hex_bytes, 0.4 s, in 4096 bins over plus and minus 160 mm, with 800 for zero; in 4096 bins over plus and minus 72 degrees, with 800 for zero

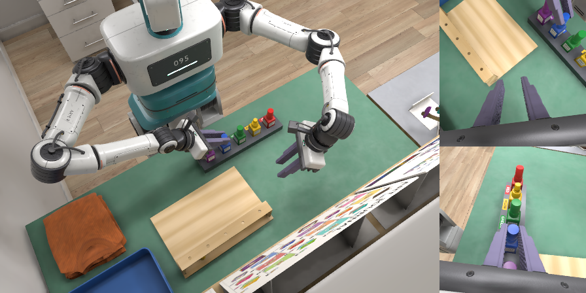R -20 1067 605, 64 66 40, 53 0 -85, 20. L 154 981 452, -41 91 -1, -3 0 100, 33. Base. Camera 1178, -3 88 47, 100 3 0

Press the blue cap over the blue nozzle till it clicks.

8547FB7AF800800800FF2800800800800800800BE8800800800
